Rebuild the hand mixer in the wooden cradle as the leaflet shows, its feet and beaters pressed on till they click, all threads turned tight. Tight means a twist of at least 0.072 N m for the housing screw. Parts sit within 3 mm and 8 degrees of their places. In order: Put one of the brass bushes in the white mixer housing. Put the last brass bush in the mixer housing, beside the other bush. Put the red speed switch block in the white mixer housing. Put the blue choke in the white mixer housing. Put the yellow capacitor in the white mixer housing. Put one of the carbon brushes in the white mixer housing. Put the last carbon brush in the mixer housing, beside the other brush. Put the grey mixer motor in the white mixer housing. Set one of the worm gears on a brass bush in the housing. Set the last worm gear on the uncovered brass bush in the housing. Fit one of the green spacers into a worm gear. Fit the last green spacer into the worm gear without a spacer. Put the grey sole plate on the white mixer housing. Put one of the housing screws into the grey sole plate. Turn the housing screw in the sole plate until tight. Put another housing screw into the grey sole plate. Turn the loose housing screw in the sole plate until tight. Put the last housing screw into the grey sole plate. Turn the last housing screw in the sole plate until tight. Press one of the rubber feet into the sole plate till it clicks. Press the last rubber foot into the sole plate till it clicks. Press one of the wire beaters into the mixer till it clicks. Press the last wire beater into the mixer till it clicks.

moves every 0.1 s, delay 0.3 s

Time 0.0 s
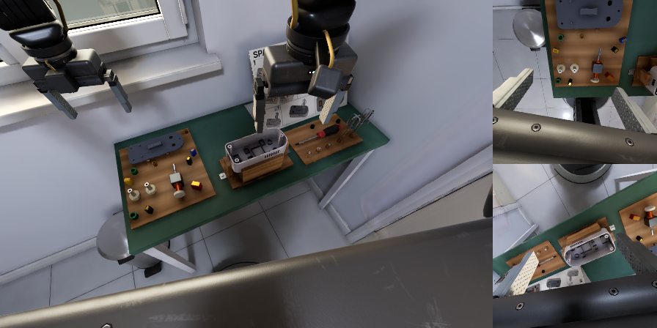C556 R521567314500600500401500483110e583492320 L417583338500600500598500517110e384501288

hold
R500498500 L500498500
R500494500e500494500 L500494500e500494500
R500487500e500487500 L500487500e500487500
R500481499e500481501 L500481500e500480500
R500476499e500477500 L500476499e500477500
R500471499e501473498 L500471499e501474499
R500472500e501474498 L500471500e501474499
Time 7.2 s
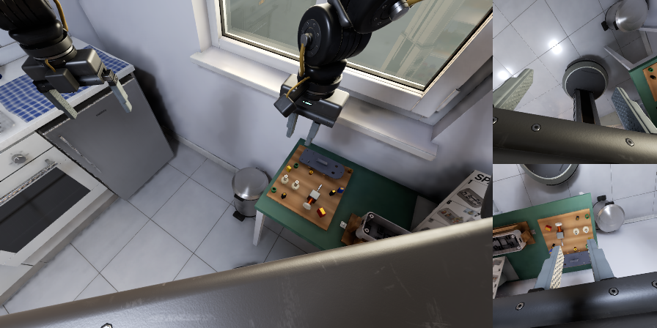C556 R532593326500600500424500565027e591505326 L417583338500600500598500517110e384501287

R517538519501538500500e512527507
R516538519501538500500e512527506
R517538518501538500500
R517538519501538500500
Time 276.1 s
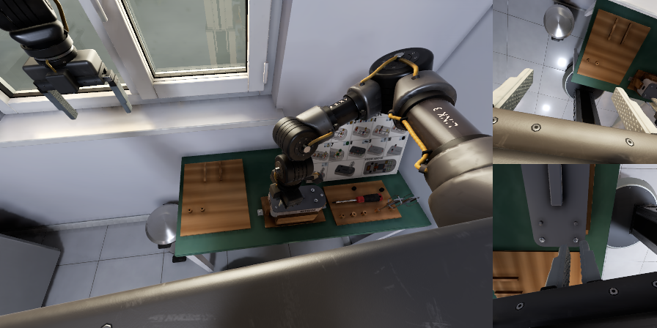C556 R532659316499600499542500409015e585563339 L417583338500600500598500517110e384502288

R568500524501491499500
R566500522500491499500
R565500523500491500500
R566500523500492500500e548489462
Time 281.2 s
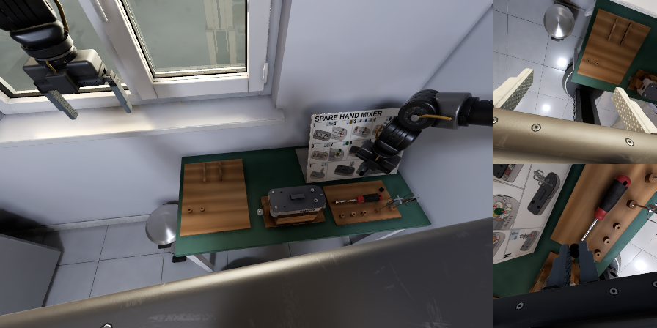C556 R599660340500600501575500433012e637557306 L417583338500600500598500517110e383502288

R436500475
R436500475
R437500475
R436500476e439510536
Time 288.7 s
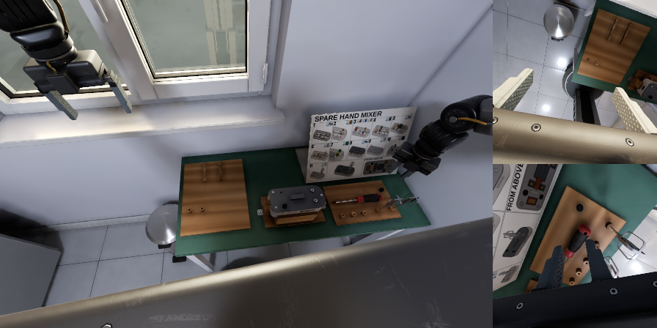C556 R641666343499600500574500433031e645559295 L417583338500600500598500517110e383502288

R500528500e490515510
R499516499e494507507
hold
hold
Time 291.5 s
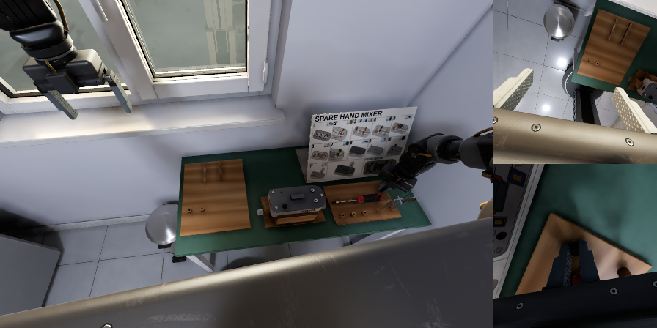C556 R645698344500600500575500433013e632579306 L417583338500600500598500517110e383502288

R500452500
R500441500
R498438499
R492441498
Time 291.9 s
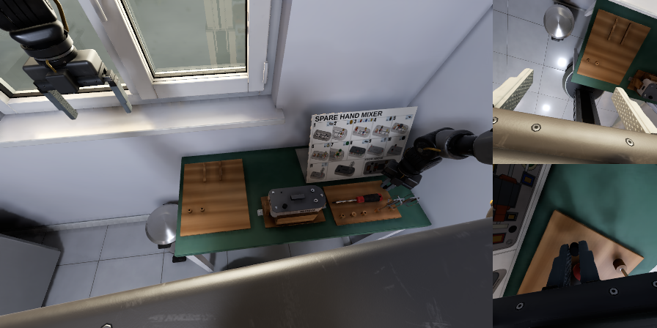C556 R645686344500600500575500433013e638570302 L417583338500600500598500517110e383502288

R483450497
R466466495e506481493
R451481493e500488502
R439493492e495495508
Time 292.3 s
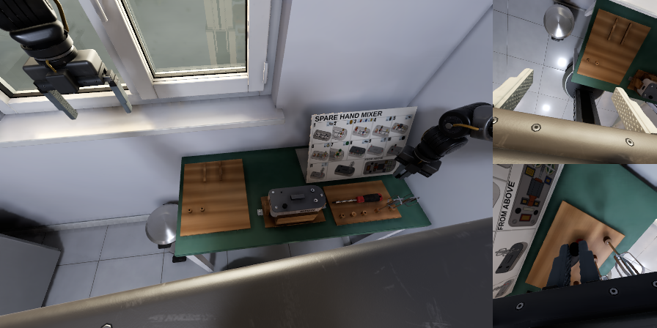C556 R642664344500600501575500433013e645558294 L417583338500600500598500517110e383502288

R435498491
R432500491
R432500490
R433500491
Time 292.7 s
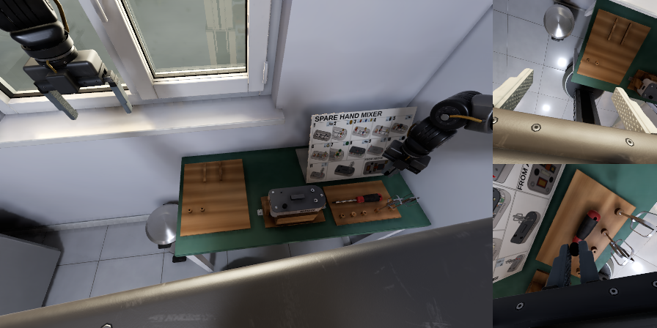C556 R621659341500600500575500433013e644555297 L417584338500600500598500517110e383502288

R433500491e473504534
R432500490
R432500491
R432500490
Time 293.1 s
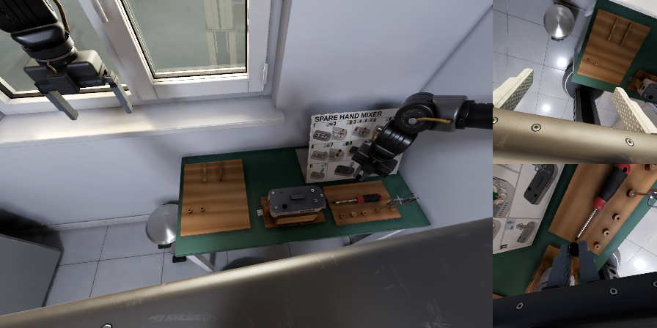C556 R594660338500600500574500433013e636558308 L417584338500600500598500517110e383502288

R433500491
R432500490e445506538
R433500490
R435499491
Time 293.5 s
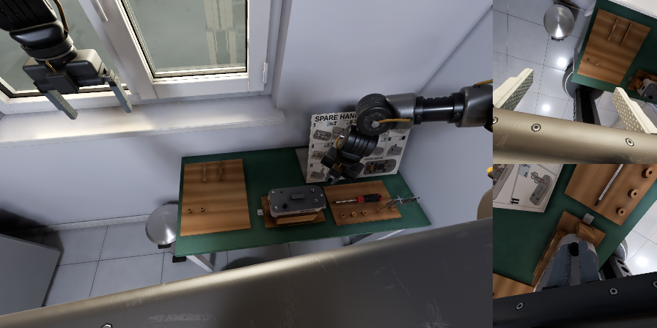C556 R568659334500600500575500433013e620561323 L417583338500600500598500517110e384502288

R439501491
R451507493
R465515495
R482517498
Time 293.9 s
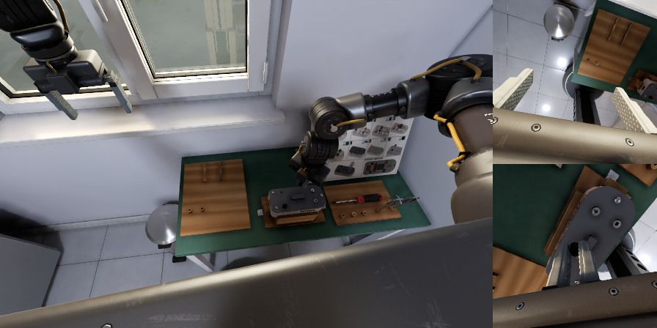C556 R543659331500600500575500433013e597564335 L417584338500600500598500517110e384502288

R493515499
R499509500
hold
R500500500
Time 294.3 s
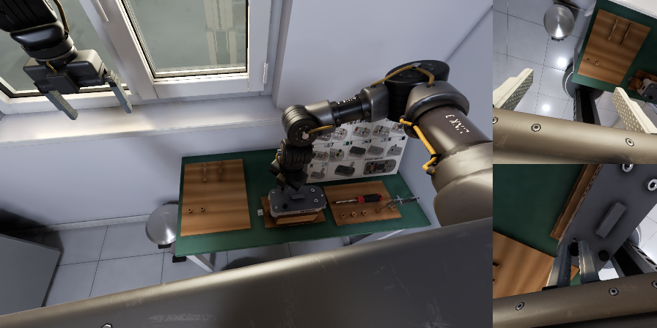C556 R533665329500600500575500433013e587569337 L417583338500600500598500517110e384502288

hold
hold
R500501500
R500502500
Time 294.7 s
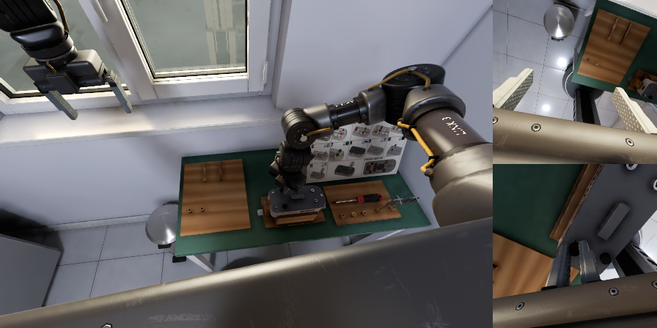C556 R533666329500600500575500433014e587570337 L417583338500600500598500517110e384502288

R500504499
R500505499
R500506500
R500505500
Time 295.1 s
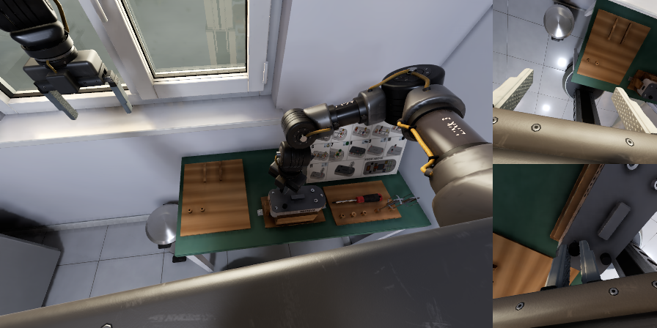C556 R533667329500600500575500433015e586570337 L417583338500600500598500517110e383502288

R500505500
R500504499
R500504499
R500504500
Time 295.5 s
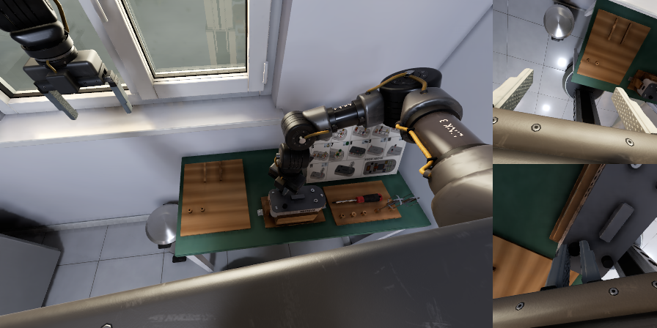C556 R533669329500600500575500433015e586572337 L417583338500600500598500517110e383502288

R500504500
Re498498501
R500500500e500500500
hold
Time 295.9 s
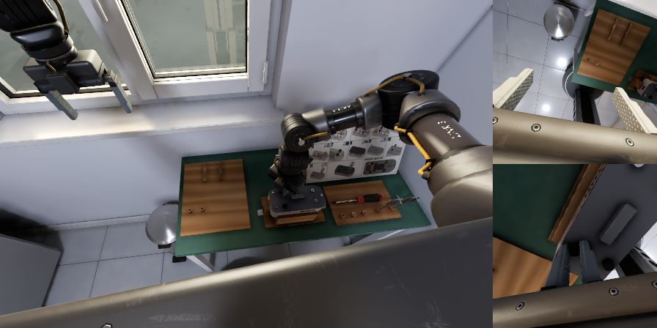C556 R533670329500600500575500433015e586573336 L417583338500600500598500517110e383502288

hold
hold
hold
hold
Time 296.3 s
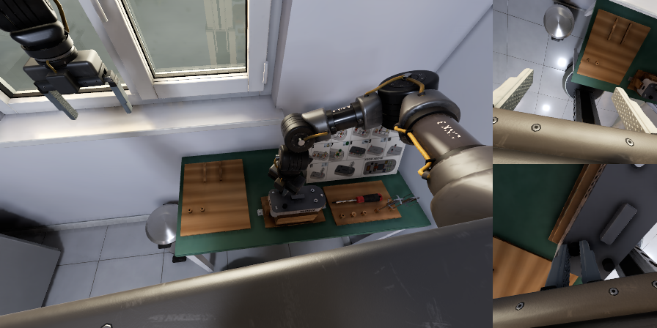C556 R533670329500600500575500433015e586573336 L417583338500600500598500517110e383502288

R500502500
R500504500
R500505500
R500507500
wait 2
R500506499
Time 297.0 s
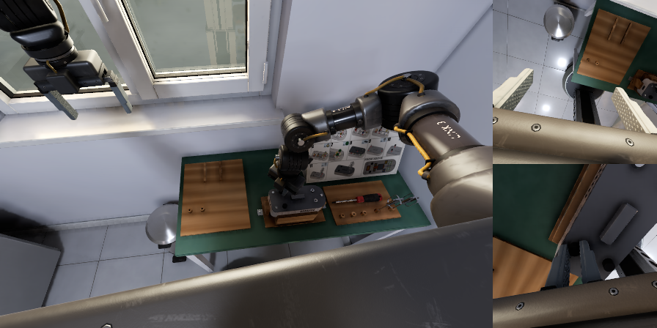C556 R533671330500600500575500433015e586573337 L417583339500600500598500517110e383502288

hold
hold
R500502499
R500499499
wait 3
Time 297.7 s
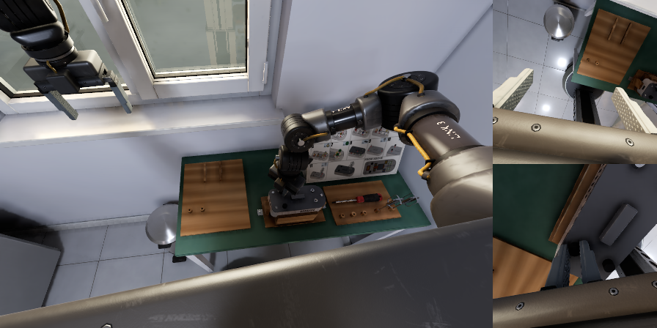C556 R533671329500600500575500433015e586573337 L417583338500600500598500517110e383502288

hold
hold
R500499500500500500510
R500499500500500500506
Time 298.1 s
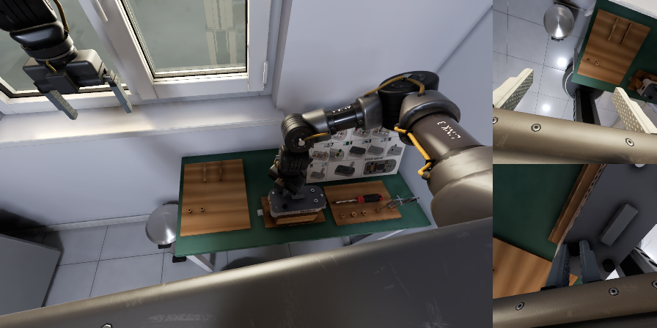C556 R533671329500600500575500433015e586573336 L417583338500600500598500517110e383502288

hold
R500499500
hold
R500494500
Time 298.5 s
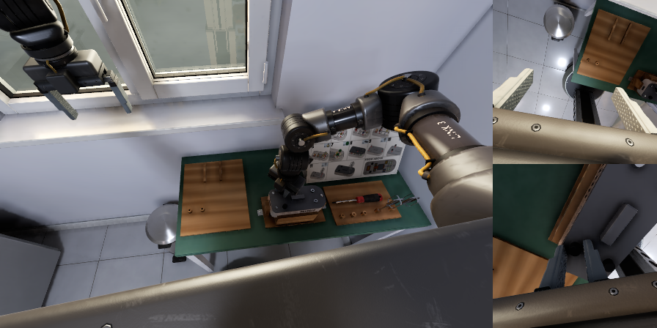C556 R533670329500600500575500433025e586573336 L417583338500600500598500517110e383502288

R500486500
R505477500500501500500
R513472499500503500500
R528477497500506500500
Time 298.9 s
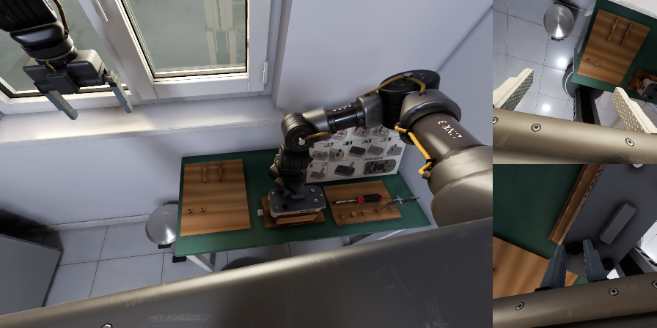C556 R533668329500600500575500433021e587572337 L417583338500600500598500517110e383502288

R544488496500509500500
R558497495500512500500
R564500495500513500529e561493471
R565501494499513500500e560491466
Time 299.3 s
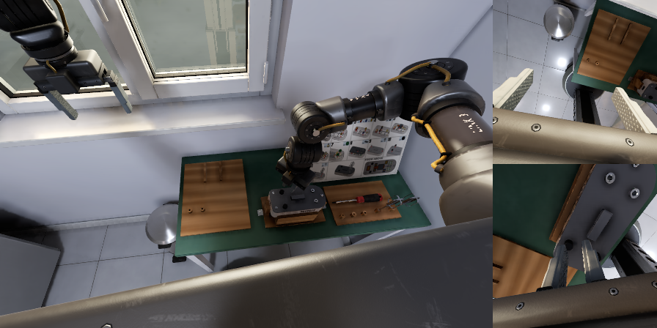C556 R543660328500600500570500428021e598566335 L417584338500600500598500517110e384502288

R564500494499514500500
R565500494500514500500
R565500494500514499500
R566500494500514499500
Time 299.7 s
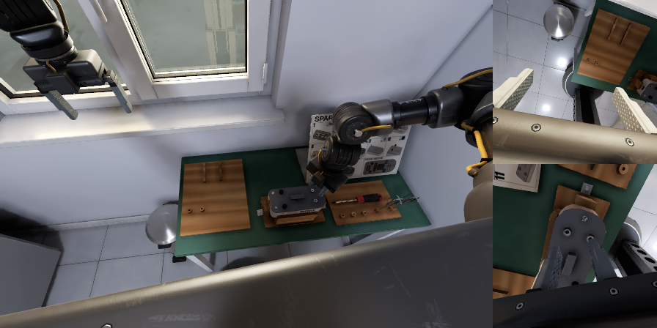C556 R567660326500600500555500417050e621563321 L417583338500600500598500517110e383502288

R564500495500513500500
R564500494500513500500
R565499495500514500500
R563499494500514500500
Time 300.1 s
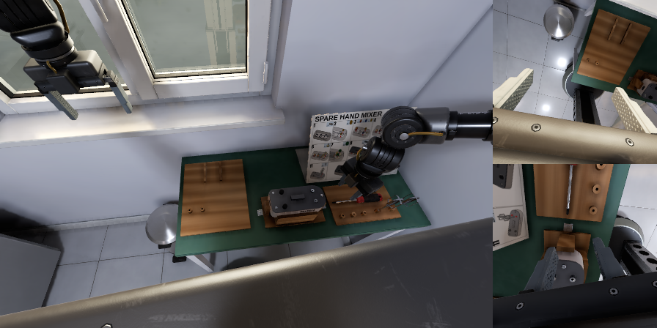C556 R593660324500600500539500408050e640560302 L417584338500600500598500517110e383502288

R562500495501513499500
R554500495500511499500
R545500496500510500500
R530502498500507500500
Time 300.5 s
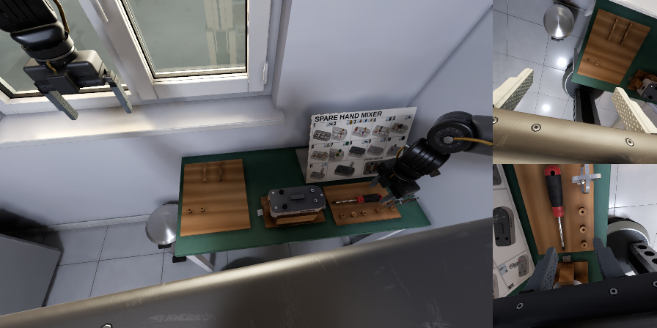C556 R618660322500600500521500402050e651557283 L417584338500600500598500517110e383502288

R519505499
R508504500
hold
R500500500
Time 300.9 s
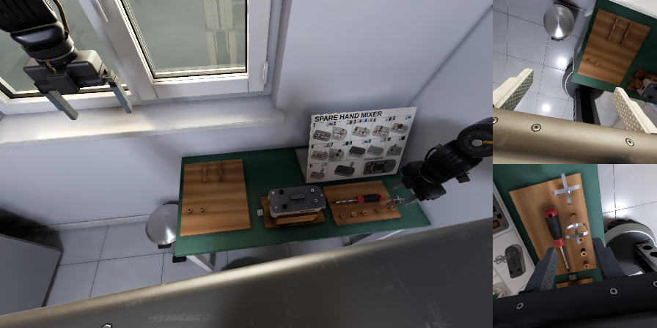C556 R631661321500600500511500401050e653555276 L417584338500600500598500517110e383502288

R499500500500501500500
hold
hold
R500504499501500500500
R501509498503500501500
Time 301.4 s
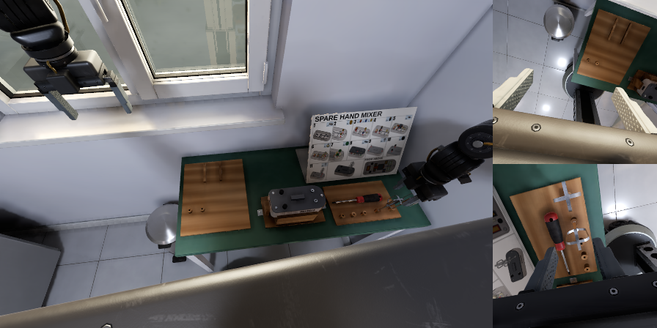C556 R632661321500600500511500401050e654556276 L417584338500600500598500517110e383502288

R501518497504500502500
R501526497504500503500
R500533498
R499537501e493511518
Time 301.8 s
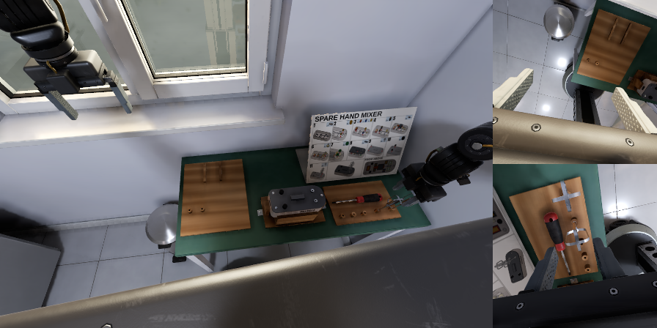C556 R633664320499600502510502401050e654556275 L417584338500600500598500517110e383502288

R499536502e491512521
R499531503e491512519
R499523500e493510513
R499514500
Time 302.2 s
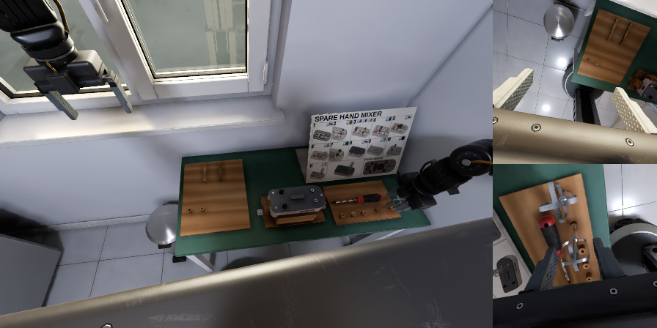C556 R632677320497600504510505401050e651560282 L417583338500600500598500517110e383502288

hold
hold
R500500500
R500500500500500500475
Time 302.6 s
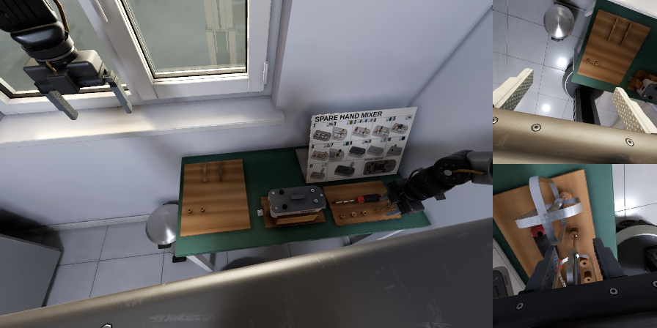C556 R632685320497600505510505401050e649564286 L417584338500600500598500517110e383502288

hold
hold
hold
hold
hold
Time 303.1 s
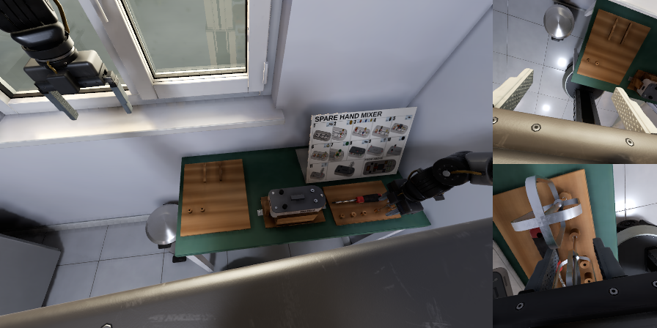C556 R632685320497600505510505401040e649564285 L417584338500600500598500517110e383502288

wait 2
R499489501499500499500
R498477501497499498500
R493469502496495497500
R487467501497490498500
R477464499498481498500
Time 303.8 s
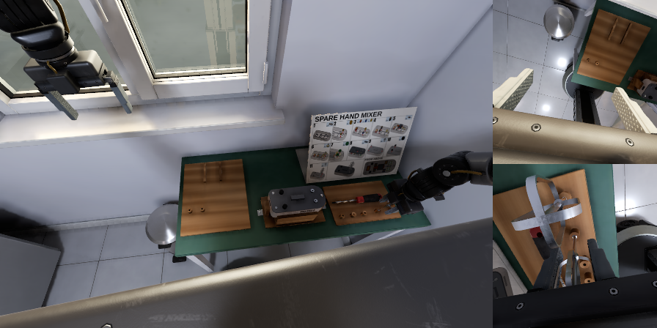C556 R632683320498600504511504401036e650562284 L417584338500600500598500517110e383502288

R469461497499474499500
R463460497499469500500
R461460497500467500500
R459464497500466500500
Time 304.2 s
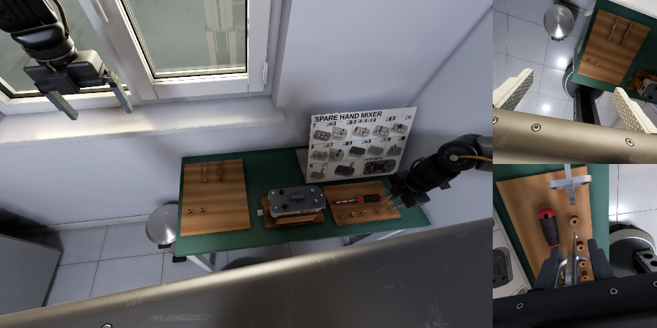C556 R626670320500600501528500404036e651558282 L417584338500600500598500517110e383502288

R458471497499465500500
R455479498499463500500e487494530
R454487498499461500500e482496536
R453493498500461500500
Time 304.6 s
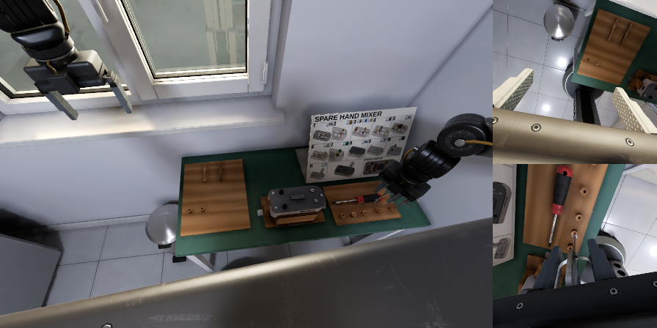C556 R611655319500600501566501425036e650555286 L417584338500600500598500517110e383502288

R453498498499462500500
R452500498500463500500
R454500499500467501500
R454500501500477501500
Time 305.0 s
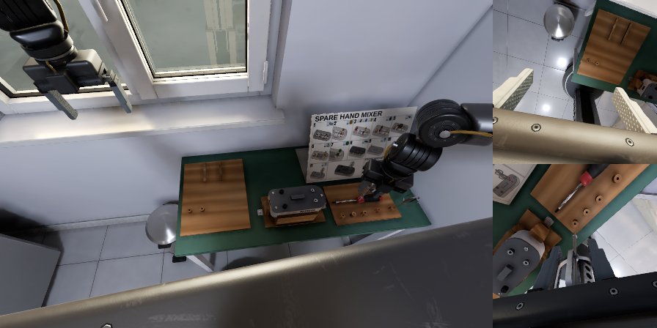C556 R593649318500600500595500469036e642554300 L417583338500600500598500517110e383502288

R455500503499487500500
R459502505500494500500e460502536
R464504505
R478508503
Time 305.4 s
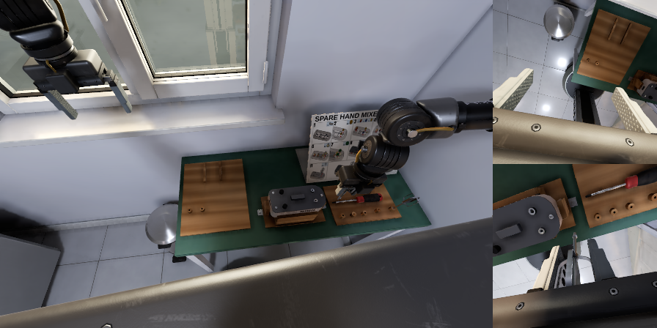C556 R575650319500600500600500507036e628556317 L417583338500600500598500517110e383502288

R490511501
R499509500
hold
hold
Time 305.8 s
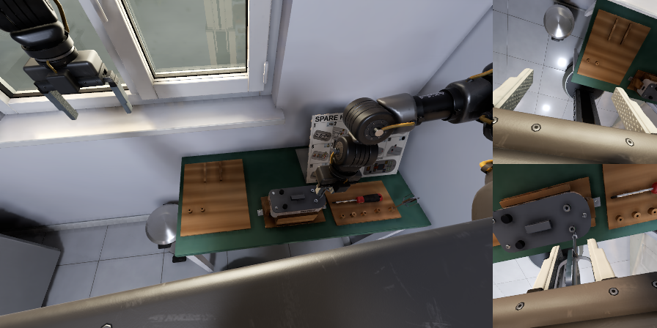C556 R563652320500600500599500511036e618559324 L417584338500600500598500517110e384502288

hold
hold
hold
R500500500
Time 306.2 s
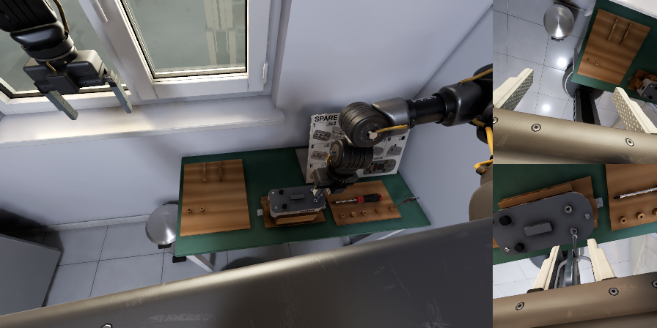C556 R563654320500600500599500511036e617560324 L417583338500600500598500517110e383502288

R500502500
R500503500
R499505499
R499505499
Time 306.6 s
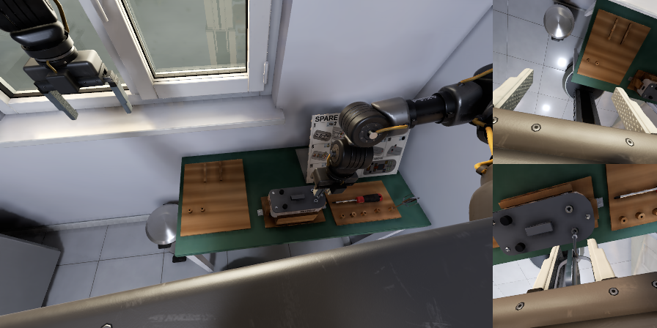C556 R563654320500600500599500511036e618560324 L417583338500600500598500517110e383502288

R499505499
R500505500
R500505500
R500505500
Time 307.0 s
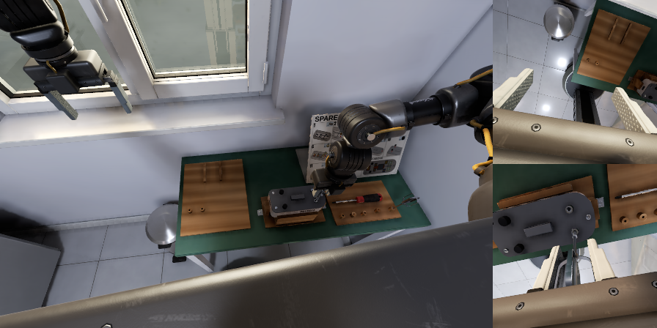C556 R563656320500600500599500511036e617561325 L417584338500600500598500517110e383502288

R500505500
R500505500
R500505500
R500505500
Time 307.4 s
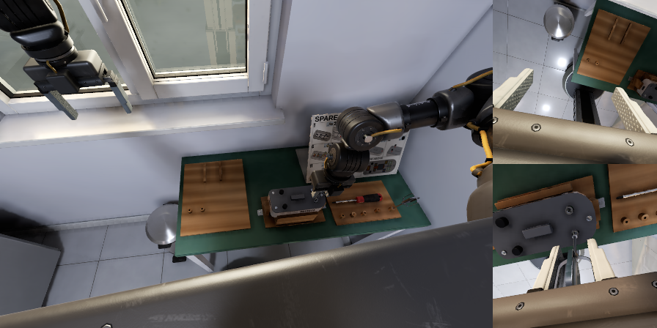C556 R562658320500600500599500511036e617563324 L417583338500600500598500517110e383502288

hold
R500500500
hold
R500500500
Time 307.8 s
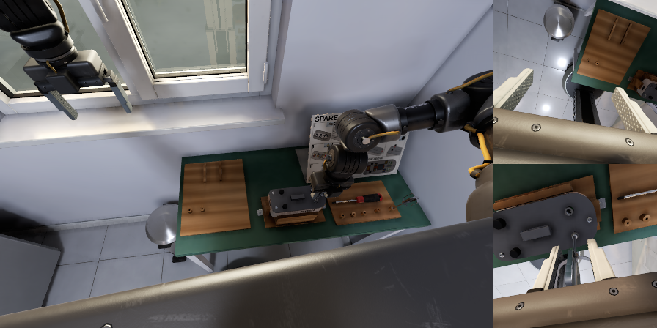C556 R563659320500600500599500511036e617564324 L417583338500600500598500517110e383502288

hold
hold
hold
R500503500
R500505500
